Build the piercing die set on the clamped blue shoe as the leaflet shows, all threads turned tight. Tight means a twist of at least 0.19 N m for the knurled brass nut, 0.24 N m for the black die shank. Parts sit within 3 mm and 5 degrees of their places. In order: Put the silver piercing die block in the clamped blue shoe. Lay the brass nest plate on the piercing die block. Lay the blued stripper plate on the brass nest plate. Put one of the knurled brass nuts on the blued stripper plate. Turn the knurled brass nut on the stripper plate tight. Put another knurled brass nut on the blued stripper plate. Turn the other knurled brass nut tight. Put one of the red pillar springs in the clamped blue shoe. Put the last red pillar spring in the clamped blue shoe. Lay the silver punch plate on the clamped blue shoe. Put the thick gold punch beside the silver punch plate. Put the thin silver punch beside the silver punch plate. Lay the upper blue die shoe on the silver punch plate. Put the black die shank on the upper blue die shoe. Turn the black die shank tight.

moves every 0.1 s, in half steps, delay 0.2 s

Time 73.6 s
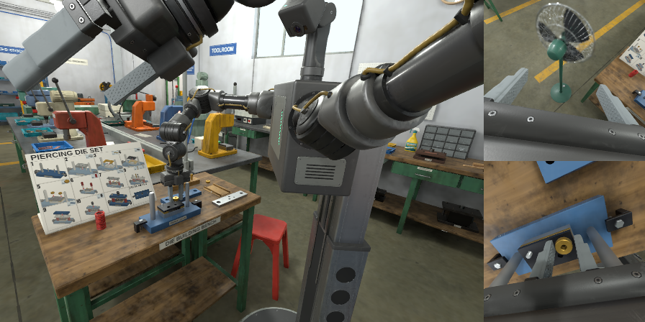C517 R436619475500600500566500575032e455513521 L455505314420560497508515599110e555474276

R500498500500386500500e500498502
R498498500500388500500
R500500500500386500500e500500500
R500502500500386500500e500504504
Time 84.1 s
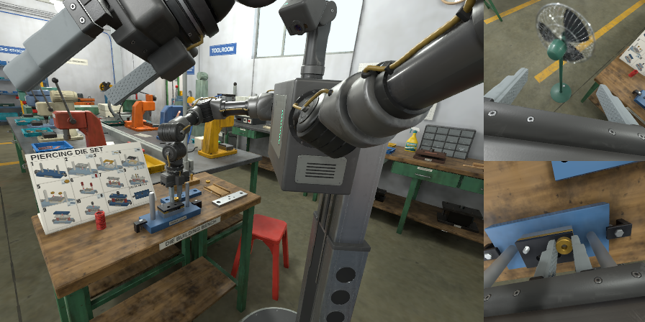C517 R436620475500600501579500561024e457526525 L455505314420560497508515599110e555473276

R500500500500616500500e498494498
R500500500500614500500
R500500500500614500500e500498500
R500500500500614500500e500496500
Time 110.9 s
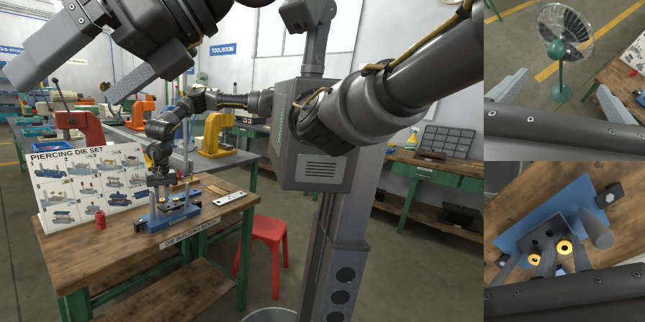C517 R425616463500600501411500455024e452513507 L455505314420560497508515599110e555473276

R500506500
R500506500
R500508500
R500508500
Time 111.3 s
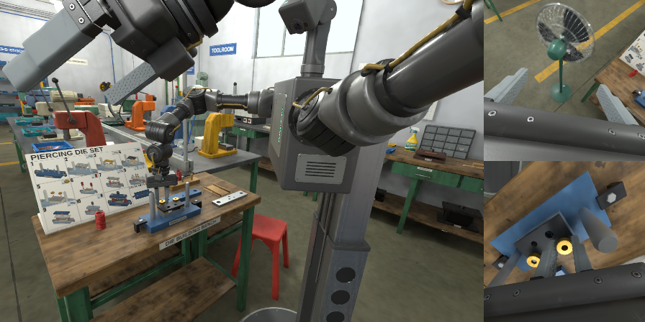C517 R425618463500600501411500455024e452515507 L455505314420560497508515599110e555473276

hold
R500500500
hold
hold
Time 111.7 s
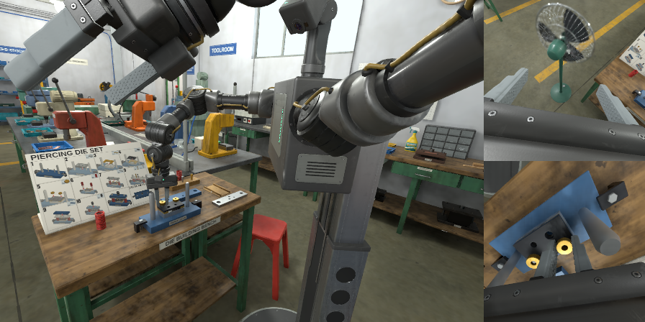C517 R425618463500600501411500455024e451515507 L455505314420560497508515599110e555473276

hold
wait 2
R500500500498544500500
R498500500498586500500
R498500500500614500500
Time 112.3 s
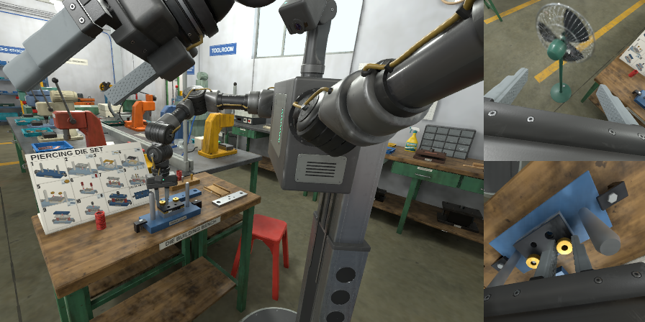C517 R425618463500600500407500462024e452516507 L455505314420560497508515599110e555473276

R498500500500616500500
R498500500500614500500
R498500500500614500500
R498500502500614500500
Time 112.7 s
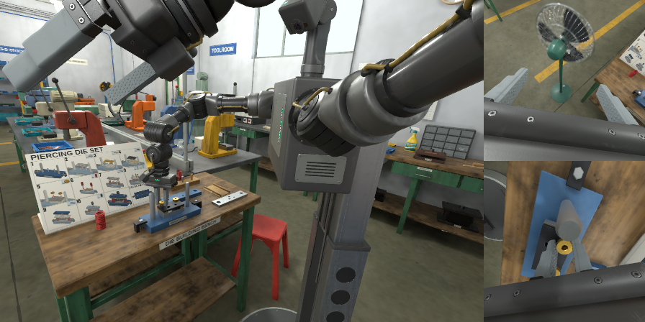C517 R425618463500600500404500529024e452520509 L455505314420560497508515599110e555473276

R500500502500616500500
R500500502500616500500e502508504
R500500502500616498500
R500500502500614498500e500496500
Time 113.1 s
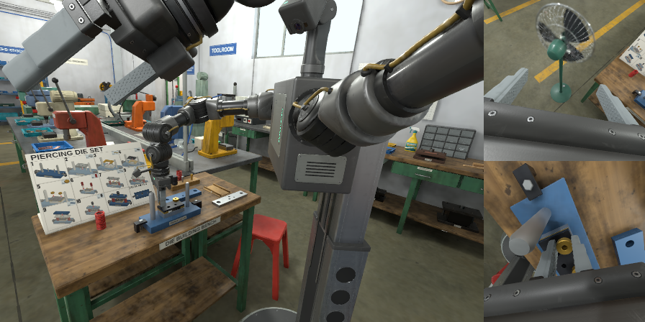C517 R425618463500600500461500592024e453526511 L455505314420560497508515599110e555473276

R500500502500616500500e500502502
R500500502500614500500e502500506
R502500502500614500500e502500506
R502500500500614500500e500498502
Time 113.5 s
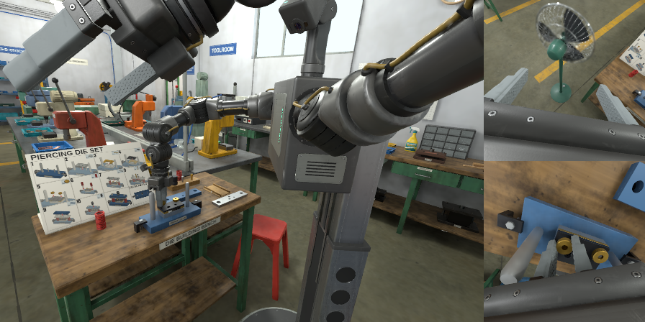C517 R425618464500600500537500593024e453526512 L455505314420560497508515599110e555473276

R502500500500616500500e500496502
R502500500500614500500
R502500500500616498500e500500500
R502500500498614498500
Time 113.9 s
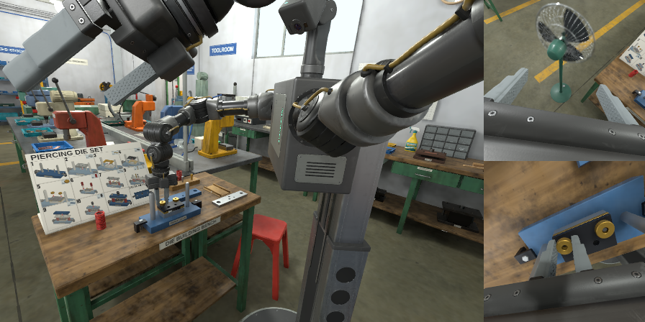C517 R425619464500600500591500541024e453526512 L455505315420560497508515599110e555473276

R502500500500616500500e498494498
R502500500500616500500
R502500498500616498500e498496496
R502500498500616498500e500500498
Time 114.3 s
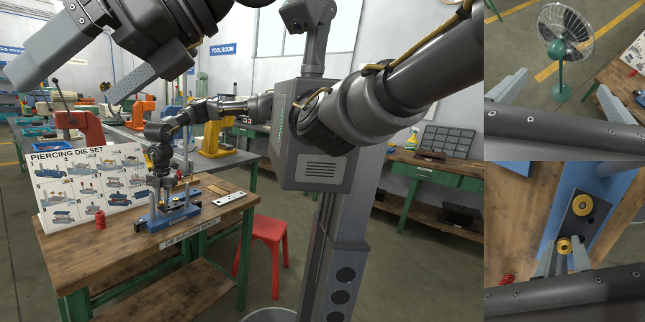C517 R425619464499600500594500465024e453526513 L455505314420560497508515599110e555473276

R502502498500614500500e498492496
R500502498500616500500e500500498
R500502498500608500510
R500502498500572500509
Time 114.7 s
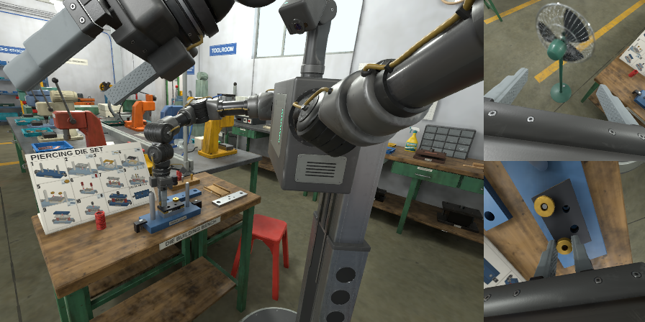C517 R426619464499600500550500414024e453526512 L455505315420560497508515599110e555473276

R500502500500532500500
hold
R500498500498494500500
R502498500498458500500
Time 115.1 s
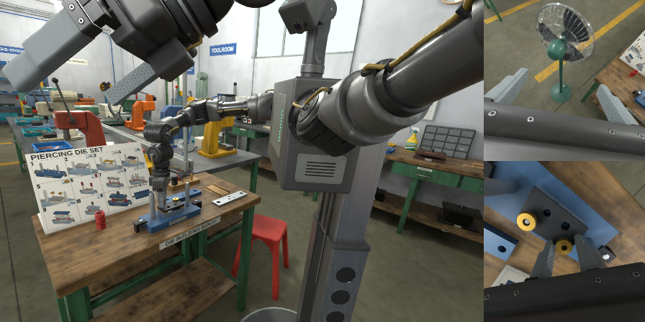C517 R426619464499600500511500401033e454528512 L455505314420560497508515599110e555473276

R500500500500416500500e498478498
R500500502500390500500
R500500500500386500500
R500500500500388500500e496472492
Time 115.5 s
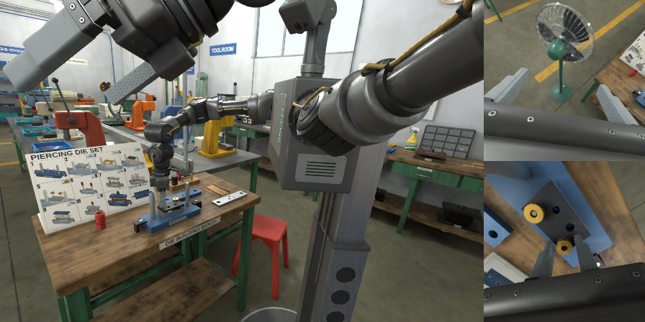C517 R426619464500600499554500416033e453524512 L455505315420560497508515599110e555473276

R500500500500386502500
R500498500500386502500
R500498500500386500500
R500500500500388500500e494472484
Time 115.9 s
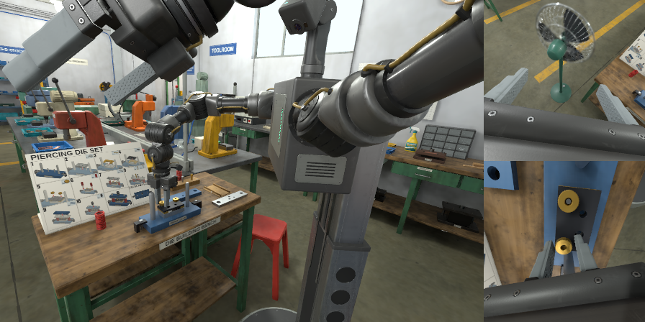C517 R426619464500600499595500468033e452521511 L455505314420560497508515599110e555473276

R498500500500386500500
R500500500500384500500
R500498500500386502500
R502498500498386500500
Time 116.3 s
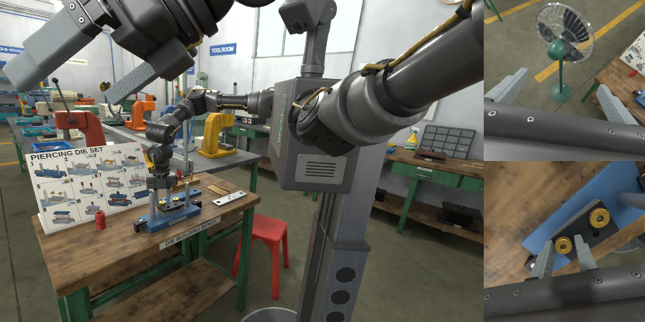C517 R426619464500600499591500542033e452515508 L455505314420560497508515599110e555473276

R500498500498388500500e498484494
R500500502500388500500e498496498
R500500500500386502500
R500500500500384502500e500504502
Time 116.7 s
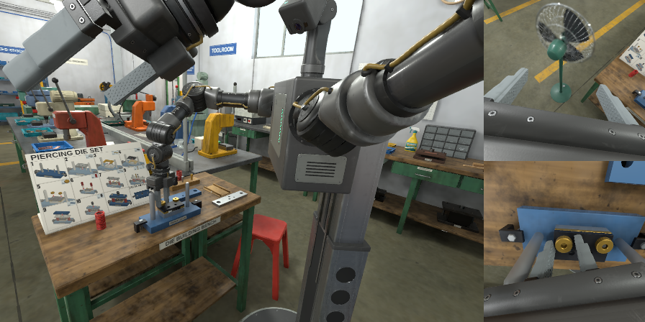C517 R426619464501600499536500593033e451511506 L455505314420560497508515599110e555473276

R500500500500386500500
R500500502500386500500e500508506
R498500500500386500500
R500500502500386500500e500504502
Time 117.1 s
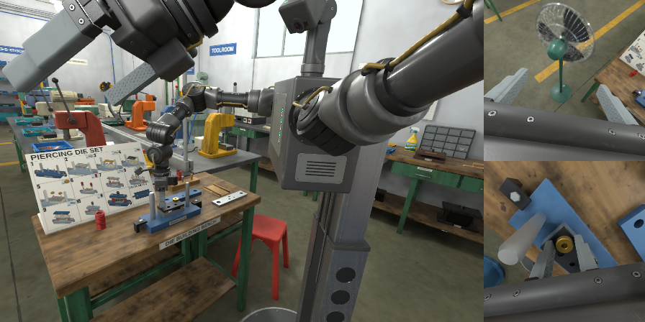C517 R426619464501600500460500592033e451511505 L455505314420560497508515599110e554473276

R500500500500384500500e498500502
R500500500498386500500
R500500500498386500500e500498502
R500498500500386500500
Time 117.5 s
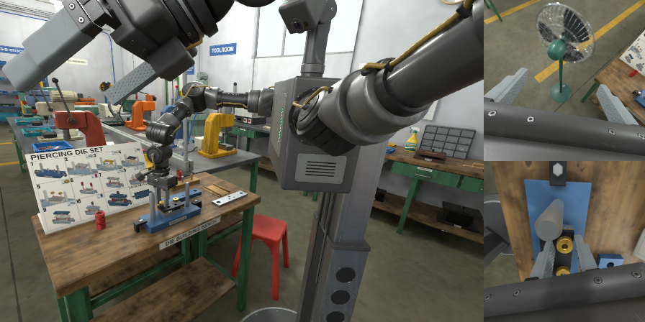C517 R425619464500600500408500538033e451512505 L455505314420560497508515599110e555473276

R500500502500386502500e500502506
R498500500500386502500
R500502500500394500480
R500500500500428500500
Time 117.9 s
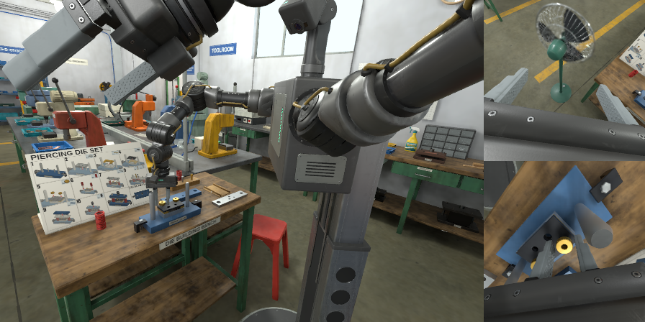C517 R425619464500600500407500463033e451511504 L455505314420560497508515599110e555473276

hold
R500498500500494500500
hold
hold
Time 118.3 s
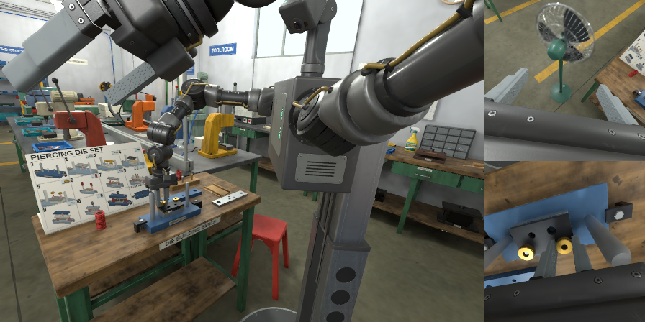C517 R425619464500600500430500429024e451509503 L455505314420560497508515599110e555473276

hold
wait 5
R500498500500546500500
R500498500500590500500
R500498500500618500500
